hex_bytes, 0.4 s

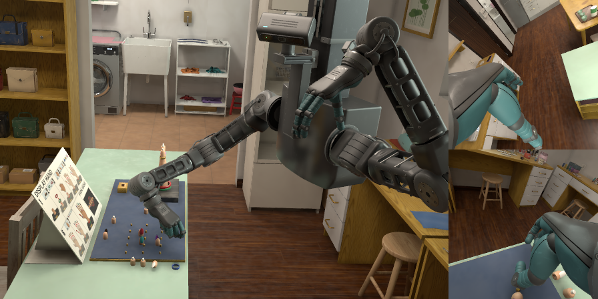R -120 912 1507, 16 97 18, 77 0 -64, 24, tips 17 20 106, 17 74 108, 6 44 74, -10 40 66. L 226 308 985, 0 100 0, 90 0 45, 96, tips 15 12 123, 21 -106 124, 4 -106 125, -13 -107 122. Base. Camera 980, 2 35 94, 100 -7 0

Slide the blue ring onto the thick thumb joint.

505B3F9048DE7A341CBFF800800800800800800800800800800800800800800800800800800000800800800800800800800800800800800800800800800
